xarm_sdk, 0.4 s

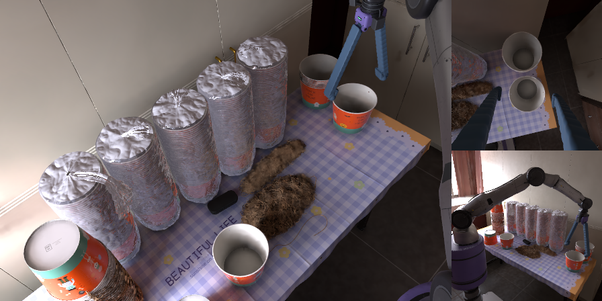R 669 -619 197, -1 0 -100, -34 -94 0, 190. Camera 140 375 1181, 52 -36 -78, -67 -73 -10
arm.set_servo_cartesian([669.2, -619.3, 197.0, 179.9, 0.3, -19.8])
arm.set_gripper_position(850)

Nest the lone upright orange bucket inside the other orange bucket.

arm.set_servo_cartesian([668.6, -618.9, 155.7, 179.5, -0.1, -19.8])
